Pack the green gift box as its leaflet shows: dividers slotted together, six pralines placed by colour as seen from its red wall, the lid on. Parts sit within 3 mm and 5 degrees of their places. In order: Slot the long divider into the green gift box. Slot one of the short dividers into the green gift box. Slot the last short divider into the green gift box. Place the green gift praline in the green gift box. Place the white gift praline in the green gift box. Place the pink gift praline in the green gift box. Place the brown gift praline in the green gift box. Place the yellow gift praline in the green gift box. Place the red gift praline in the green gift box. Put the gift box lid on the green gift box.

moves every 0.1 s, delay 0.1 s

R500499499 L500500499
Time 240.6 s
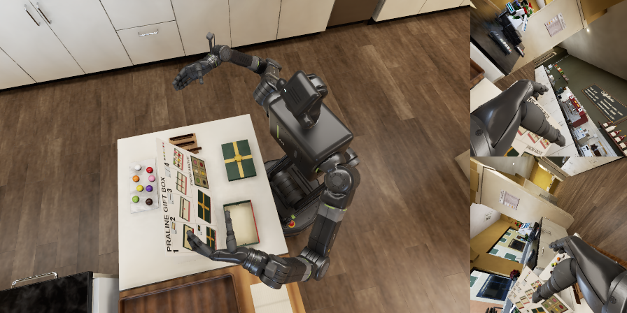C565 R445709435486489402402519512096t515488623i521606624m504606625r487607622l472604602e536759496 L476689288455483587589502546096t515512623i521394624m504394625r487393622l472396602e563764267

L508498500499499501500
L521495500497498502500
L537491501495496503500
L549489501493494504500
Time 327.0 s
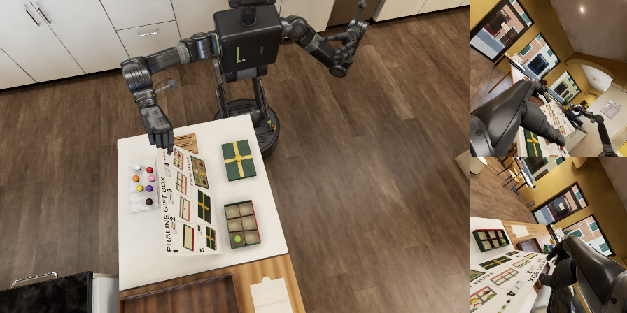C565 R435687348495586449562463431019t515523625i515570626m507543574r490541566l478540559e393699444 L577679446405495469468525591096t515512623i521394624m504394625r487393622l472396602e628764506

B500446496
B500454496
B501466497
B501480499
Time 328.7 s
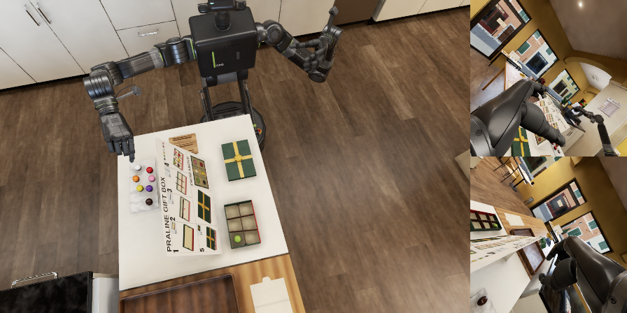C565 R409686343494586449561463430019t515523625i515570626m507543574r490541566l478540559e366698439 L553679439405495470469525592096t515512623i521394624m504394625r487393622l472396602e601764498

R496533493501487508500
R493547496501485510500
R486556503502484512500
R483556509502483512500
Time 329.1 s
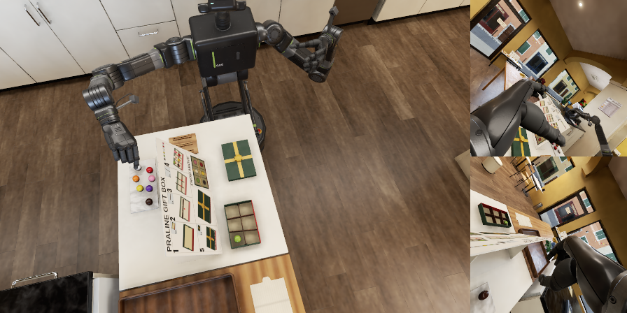C565 R408697340493586449573469439023t515521625i515573626m507543574r490541566l478540559e365702438 L553679439405495470469525592096t515512623i521394624m504394625r487393622l472396602e601764498

R480552516503483512500
R479548520504483511500e486511516
R478544523507484510500
R478541525509483509500
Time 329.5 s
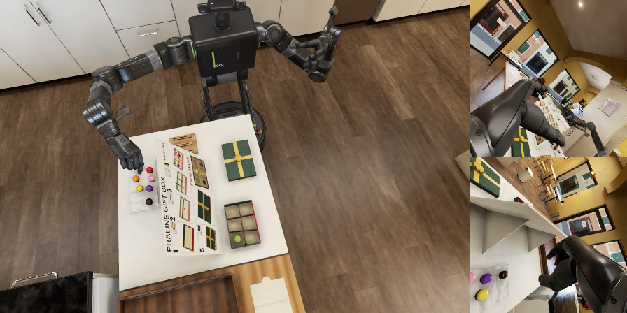C565 R401718345491586450589484456023t515520625i515573626m507543574r490541566l478540559e360710444 L553679439405495470469525592096t515512623i521394624m504394625r487393622l472396602e601764498

R478538525511484507500
R478537525512484506500
R480535524513484503500
R481534524514484502500
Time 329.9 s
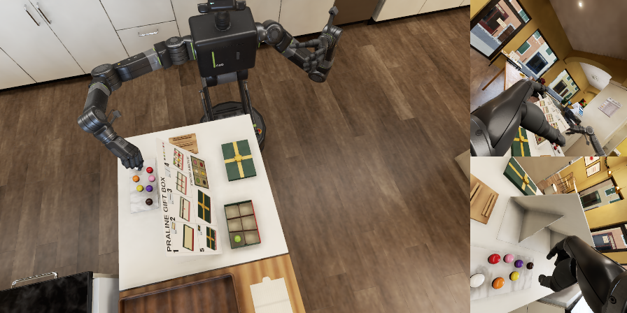C565 R392734354492591459597498475023t515520625i515573626m507543574r490541566l478540559e357713448 L553679439405495470469525592096t515512623i521394624m504394625r487393622l472396602e601764498

R482533523514484500500
R483533522514484499500
R484534520513484497500
R486534517513485496500
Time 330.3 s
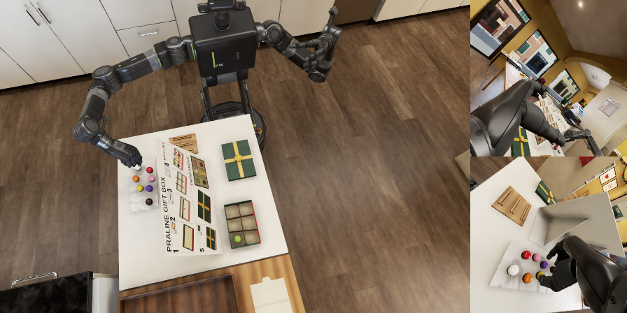C565 R385747364498597475600501497023t515520625i515573626m507543574r490541566l478540559e357715447 L553679439405495470469525592096t515512623i521394624m504394625r487393622l472396602e601764498

R489531512511487496500
R494524507508490497500
R498514504505494498500
hold
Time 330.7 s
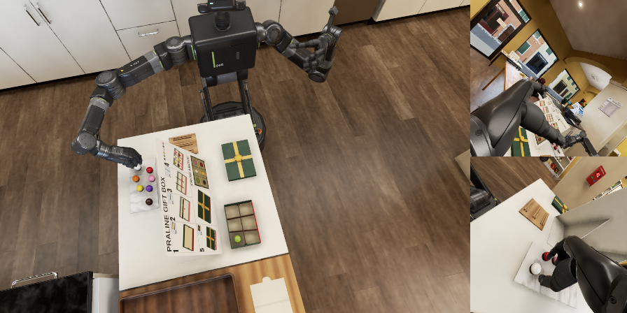C565 R381760369506599489599495514023t515520625i515573626m507543574r490541566l478540559e360718442 L553679439405495470469525592096t515512623i521394624m504394625r487393622l472396602e601764498

hold
hold
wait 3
R500498500
hold
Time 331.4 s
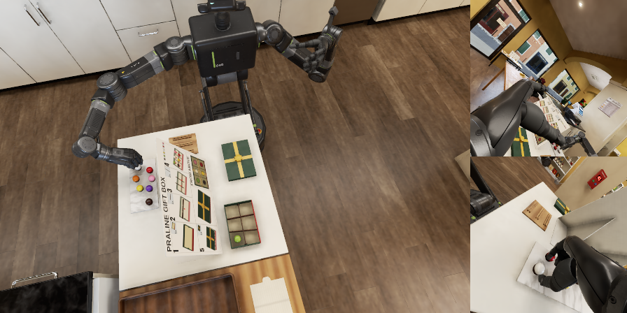C565 R381761369507599491599494516023t515520625i515573626m507543574r490541566l478540559e361719441 L553679439405495470469525592096t515512623i521394624m504394625r487393622l472396602e601764498

hold
hold
R501506500
R502513500e500501499
R501517500
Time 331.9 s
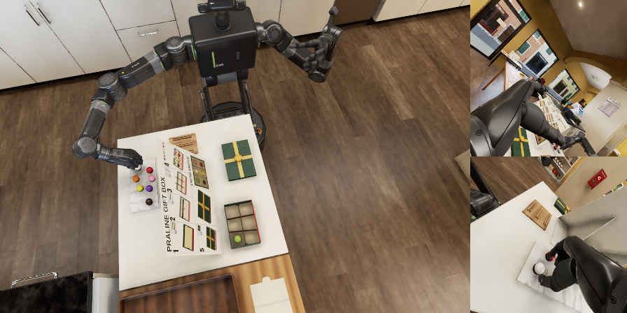C565 R381762369507599491599494516023t515520625i515573626m507543574r490541566l478540559e361719441 L553679439405495470469525592096t515512623i521394624m504394625r487393622l472396602e601764498

R501514500
R500509501
hold
hold
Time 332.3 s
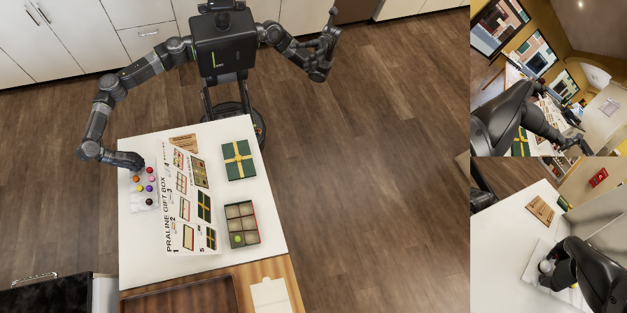C565 R381768369507599491599494516023t515520625i515573626m507543574r490541566l478540559e362720441 L553679439405495470469525592096t515512623i521394624m504394625r487393622l472396602e601764498

hold
Rt500507500i500494500
hold
Rt500507500i500494500
Rt500506500i500493500
Rt500503500i500493500
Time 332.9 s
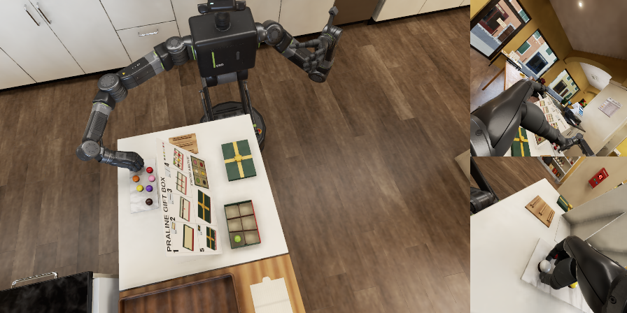C565 R381768369507599491599494516014t515527625i515568626m507543574r490541566l478540559e362720441 L553679439405495470469525592096t515512623i521394624m504394625r487393622l472396602e601764498

Rt500504499i500495499r500500499
Rt501508497i501492497m500500497r500500497l501500498
hold
R501496500t501512498i502490498m500500497r500500497l501500497
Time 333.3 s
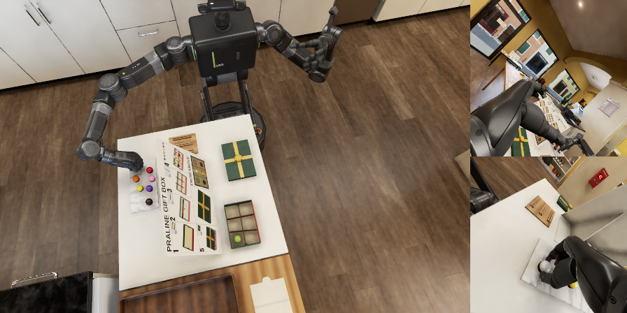C565 R381768369507599491599494516012t515527625i515565626m507544574r490541565l479540559e362720441 L553679439405495470469525592096t515512623i521394624m504394625r487393622l472396602e601764498

R501490501m500500497r500500497
R501481501499500500500t500510498i501490498m500500497l500500498
R500472501498500501500m500500497r500500497l500500498
R501461500495503503500
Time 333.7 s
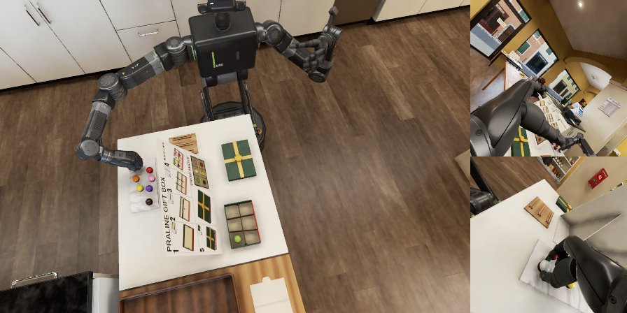C565 R381765369507599491599494516011t515529625i515566626m507544569r490540562l479540556e361719441 L553679439405495470469525592096t515512623i521394624m504394625r487393622l472396602e601764498

R502453500491506505500m500500497r500500497l500501498
R503446499487510507500
R504443497485511508500
R504442495484511507500m500501498r500501499l500501499e491486516
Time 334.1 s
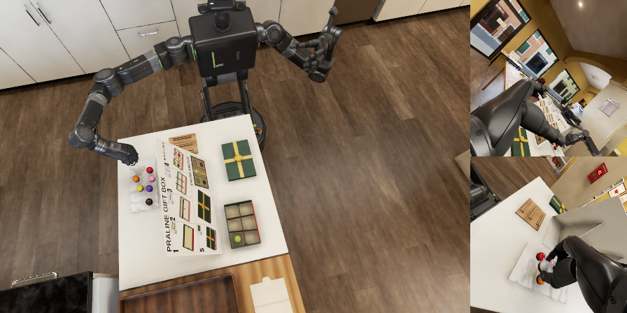C565 R381749368501598480600501509011t515529625i515565626m507544566r490540559l478541553e358715446 L553679439405495470469525592096t515512623i521394624m504394625r487393622l472396602e601764498

R504440493484511506500
R504440492485511504500
R504440491487510502500r500501499
R504440490489510500500
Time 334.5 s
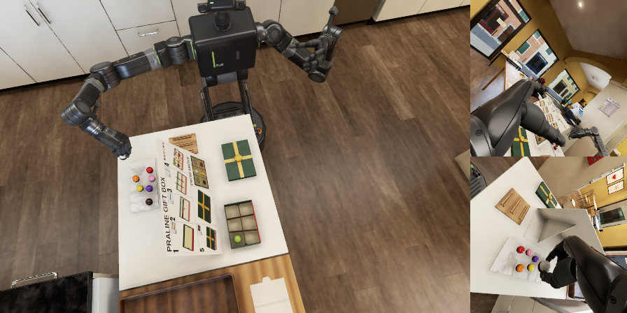C565 R382727365489592462599510493012t515529625i515565626m507545564r490541558l478542552e356710450 L553679439405495470469525592096t515512623i521394624m504394625r487393622l472396602e601764498

R504441489492509499500
R504440488494509497500e515476484
R503440487496509496500
R503445488497509496500
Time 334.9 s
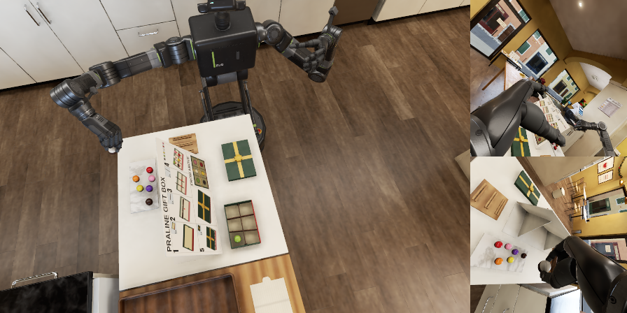C565 R383704360485587453598507480012t515529625i515565626m507545564r490542557l478542552e360704445 L553679439405495470469525592096t515512623i521394624m504394625r487393622l472396602e601764498

R503454488497508496500
R502467491
R501484496499503499500
hold
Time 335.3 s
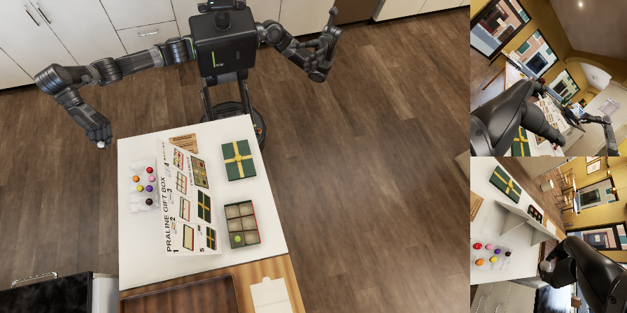C565 R384686355485586452596500470012t515529625i515565626m507545564r490542557l478542552e367694439 L553679439405495470469525592096t515512623i521394624m504394625r487393622l472396602e601764498

R500499501
hold
B500501500
B500508499
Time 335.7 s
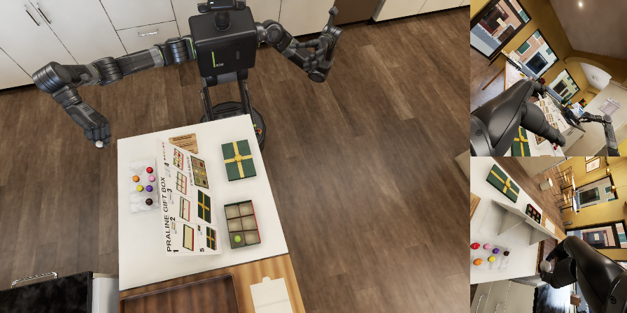C565 R384685355484586452595500469012t515529625i515565626m507545564r490542557l478542552e368693438 L553679439405495470469525592096t515512623i521394624m504394625r487393622l472396602e601764498

B499522497
B499538494
B499550493
R507495503 B499556492
